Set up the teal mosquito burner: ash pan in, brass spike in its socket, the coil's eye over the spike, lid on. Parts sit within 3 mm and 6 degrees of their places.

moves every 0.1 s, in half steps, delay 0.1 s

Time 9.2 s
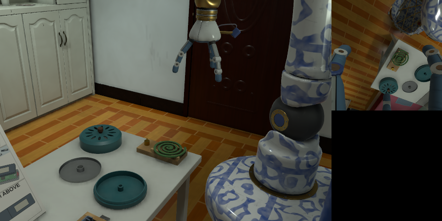C524 R531565479501600500448500415142t500418647i571541647m429541647e572484411

hold
R493502496t500506500i495497500m505497500
R484504491t500512500i490494500m510494500
R467508484t500511500i490494500m510494500
R449514476500502500500t500509499i491495499m509495499
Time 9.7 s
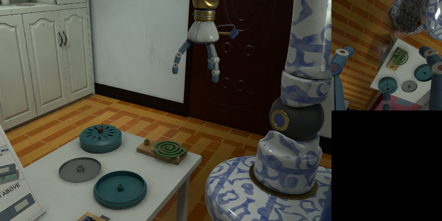C524 R528566478501600500448500415130t500427647i563537647m437537647e572484411

R436518470500504500500t500506500i491495500m509495500
R433520467500506500500t500505500i490495500m510495500
R433520467499508502500t500506500i490494500m510494500
R433520467499508502500t500507500i490494500m510494500
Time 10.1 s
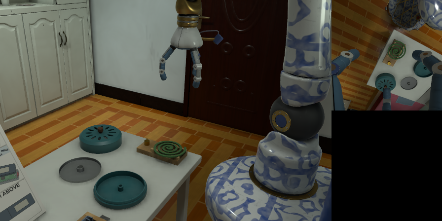C524 R515570472501600500445501417108t500435647i552530647m448530647e569485414

R435520467499508502500t500508500i490494500m510494500
R435520467500508500500t500508500i490494500m510494500
R435522467500508500500t500508500i490494500m510494500
R435524467499506502500t500508500i490494500m510494500
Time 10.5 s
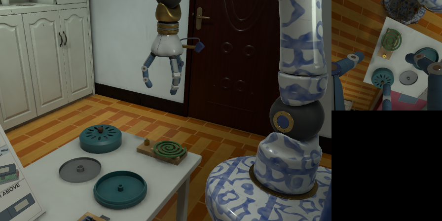C524 R501574465501600500440501420084t500445647i541524647m459523647e564486418

R437524468499506502500t500509500i490494500m510494500
R436524470499508502500t500510500i495497500m505497500
R436526470499508502500t500512500i495497500m505497500
R437526468499508502500t500512500
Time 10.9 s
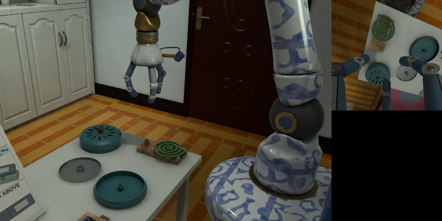C524 R488579459501600500436501423062t500456647i531518647m469518647e556488422

R437526468499508502500t500503499i494496498m506496498
R437528468499506502500t500511497i484491494m516491494
R436530470500506500500t500501500i499500500m501500500
R438532470500508500500t500508499i495497499m505497499
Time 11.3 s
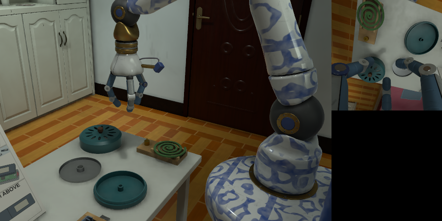C524 R474585452501600500432500427039t500467645i521512644m479512644e547492426

R440534471499508502500t500499502i508505503m492505503
R440536469499508502500t500499501
R442538472499508502500
R444540472499508502500t500499500
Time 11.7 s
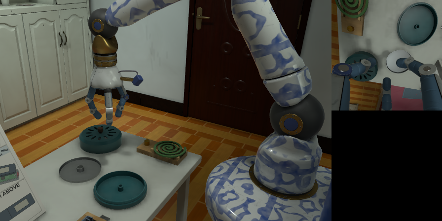C524 R461593446501600500428501431047t500467647i527516646m473516646e536497429

R446544473501508502500
R448548473502506501500
R453552477500506500500i501500500m499500500
R458558481499508502500
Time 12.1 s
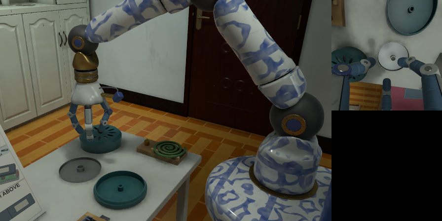C524 R450602441501600500424501435049t500467647i528516647m472516647e525505429

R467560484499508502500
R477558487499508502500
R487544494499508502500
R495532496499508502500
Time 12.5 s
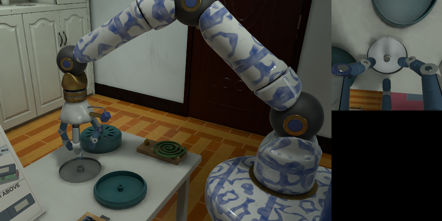C524 R444614438501600500421500439050t500467647i529516647m471516647e516513429

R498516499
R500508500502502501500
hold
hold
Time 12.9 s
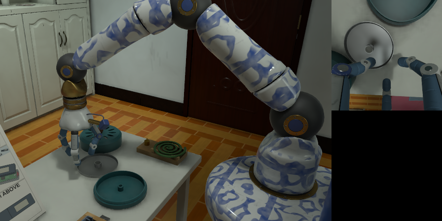C524 R443618437500600500419500442050t500467647i529516647m471516647e514515429

R503498503t500501500i499500500m501500500
R512500508t500505500i495498500m505498500
R522502515
R531506520t500505500i496497500m504497500
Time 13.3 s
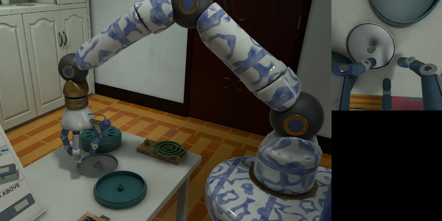C524 R445618438500600500419500442045t500470647i527516647m473516647e515514429

R535508521t500505500i496497500m504497500
R535514521t500504499i495497498m505497498
R533520521t500510496i487492494m513492494
R522528515t500502499i498499499m502499499
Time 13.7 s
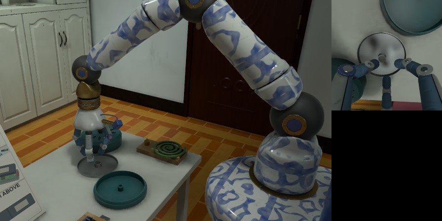C524 R452620443500600500419500442033t500475646i521512646m479512646e518511431

R510534509t500506499i493496498m507496498
R503530503t500496502i505503503m495503503
R500520500
R501510498
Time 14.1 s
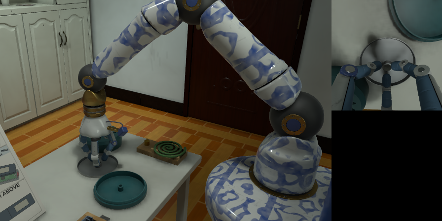C524 R454626444500600500419500441024t500479645i517510645m483510645e518513433

Rt500498501
hold
R500498500
Rt500502500i499499500m501499500
Rt500505500i497498501m503498501
Rt500505500
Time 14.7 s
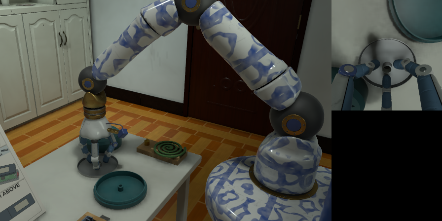C524 R454627444500600500419500442030t500477647i520511646m480511646e517513433

Rt500505500i496498500m504498500
Rt500505500i495497500m505497500
Rt500505500i495497500m505497500
Rt500505500i495497500m505498500
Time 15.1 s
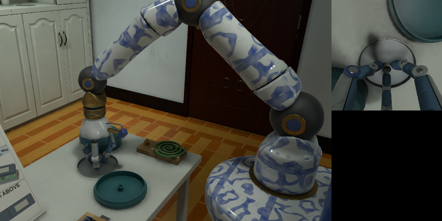C524 R454627444500600500419500442020t500483647i516509647m484509647e517513433

Rt500503499i495498498m504498498
Rt500508495i489494493m511494493
Rt500513493i482490489m517490489
Rt500514493i482489489m518490489
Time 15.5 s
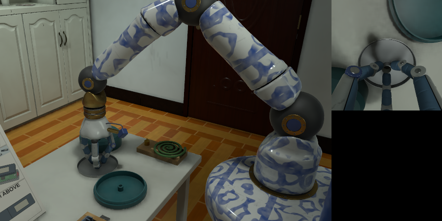C524 R454627444500600500419500441017t500484646i515508647m486508647e517513433

hold
Rt500513493m517491490
hold
hold
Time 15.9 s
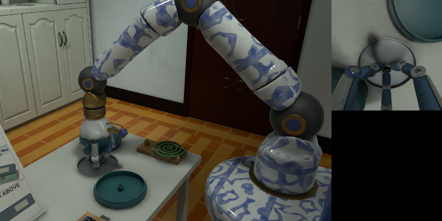C524 R454627444500600500419500442016t500485646i514508646m486507646e517513433

R500490500
R500476500
R502456499
R507442492
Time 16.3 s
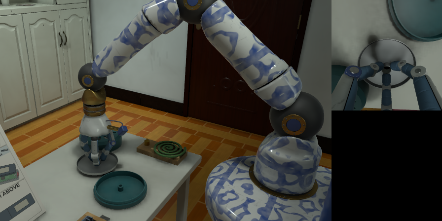C524 R454624444500600500419500442016t500485646i514508646m486508646e518512433

R525450466
R544468438
R556486421
R558494421
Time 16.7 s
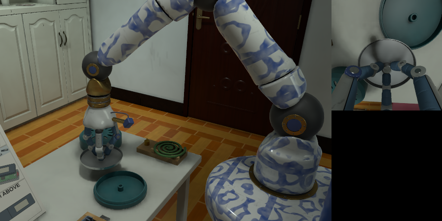C524 R460615435499600501419500442016t500485646i514508646m486508646e524505428

R557500423
R554504427
R544508438
R533512454
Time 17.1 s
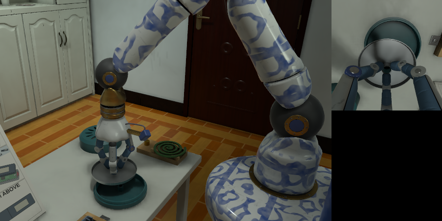C524 R471616419499600501419500441016t500485646i514508646m486508646e531498420

R519516472
R510516488
R502512499i484488490
hold
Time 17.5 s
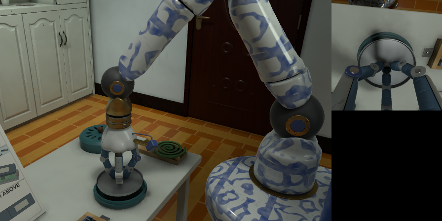C524 R475619414500600500419500442016t500485646i514508646m486508646e532497418

hold
hold
hold
R499504502
R499508502
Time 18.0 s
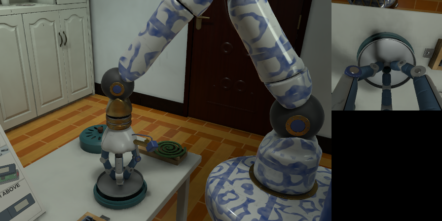C524 R475619415500600500419500442016t500485646i514508646m486508646e531497418

R499510504
R499510504
R499510504
R500510500
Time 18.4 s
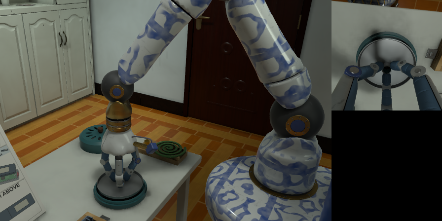C524 R475621415500600500419500442016t500485646i514508646m486508646e530498418

R500510500
R500510500
R500510500
R500510500
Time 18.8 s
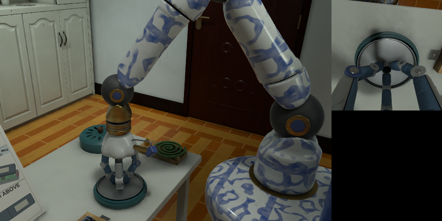C524 R475624415500600500419500441016t500485646i514508646m486508646e529499419

R500510500
R500510500
hold
hold
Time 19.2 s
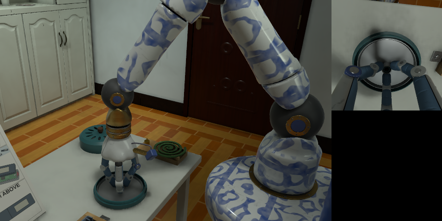C524 R475626415500600500419500441016t500485646i514508646m486508646e527500419

hold
Rt500510495i487492492m513493493
R500498500t500503499i495497498m504498498
Rt500499500i501500500m499500500
R500498500t500499500i501500500m499501500
R500496500t500498500i502501500m499501500
R502490501t500498500i502501500m499501500
